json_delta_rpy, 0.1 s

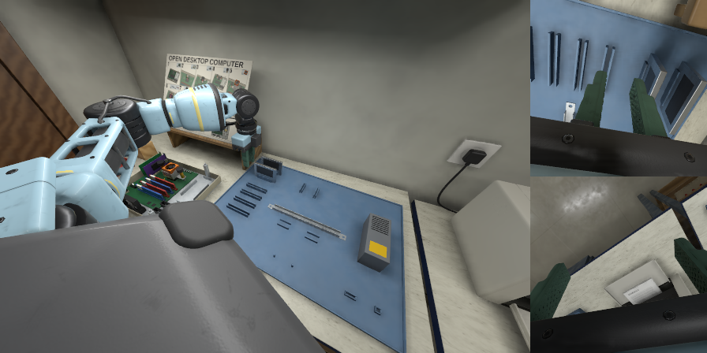R 331 -374 400, 0 0 -100, 0 100 0, 110. L 484 502 121, -1 -1 -100, 94 34 -1, 26. Base. Head 49 41. Camera 179 63 510, 49 56 -66, 75 -66 0

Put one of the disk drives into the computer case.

{"left": {"position": {"x": 17.8, "y": -5.7, "z": -2.4}}}
